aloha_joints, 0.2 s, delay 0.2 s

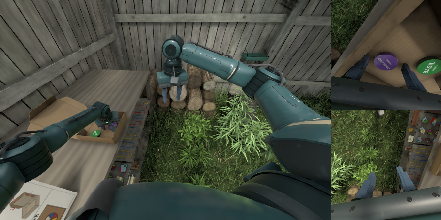R joints 79 44 -68 97 84 -106 59, 481 -224 1082, 0 -1 -100, 16 99 -1, 50. L joints 70 1 -97 32 70 -53 43, 661 87 840, 35 2 -94, -6 100 0, 78. Torso joints 474. Base. Camera 105 -33 1407, 67 -29 -69, -39 -92 0
[1.224, 0.025, -1.687, 0.557, 1.230, -0.933, 0.748, 0.71, 1.379, 0.776, -1.179, 1.697, 1.458, -1.848, 1.037, 0.46, 0.474, 0.000, 0.000, 0.000]

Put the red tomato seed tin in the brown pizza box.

[1.307, 0.110, -1.710, 0.697, 1.293, -1.015, 0.750, 0.71, 1.378, 0.775, -1.180, 1.698, 1.457, -1.847, 1.039, 0.46, 0.475, 0.000, 0.000, 0.000]
